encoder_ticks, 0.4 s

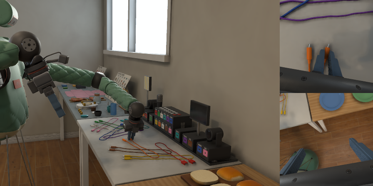R joints 102 116 -79 144 -83 83 -162, 394 -525 352, 41 8 -91, 20 -98 0, 110. L joints 77 33 -96 101 73 -104 173, 718 139 17, -9 41 -91, 98 22 0, 11. Torso joints 636. Base. Camera 498 -1392 549, 17 97 -17, 99 -17 2
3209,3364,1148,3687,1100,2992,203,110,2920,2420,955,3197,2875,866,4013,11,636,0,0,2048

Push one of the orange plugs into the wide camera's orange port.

3209,3364,1148,3687,1101,2992,204,110,2954,2461,968,3240,2873,848,3931,0,636,0,0,2048
